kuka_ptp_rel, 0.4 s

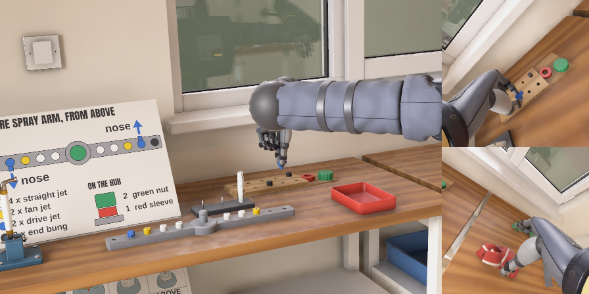R joints 87 40 -62 108 -118 98 -122, 558 -155 1052, 0 0 -100, 100 0 0, 96, tips 15 -12 123, 21 106 124, 4 106 125, -13 107 122, -28 104 102. L joints 88 53 -93 76 70 -53 34, 683 362 886, 1 1 -100, -100 -5 -1, 3, tips 15 -34 124, 16 -60 125, 7 -45 62, -10 -42 56, -22 -42 51. Torso joints 615. Base. Camera -806 761 1314, 96 -16 -24, -18 -98 -6

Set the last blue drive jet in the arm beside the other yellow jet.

L: PTP_REL {A1 2.73, A2 1.87, A3 -3.69, A4 7.53, A5 -9.53, A6 -8.95, A7 24.04}
L: GRIP(0.0)
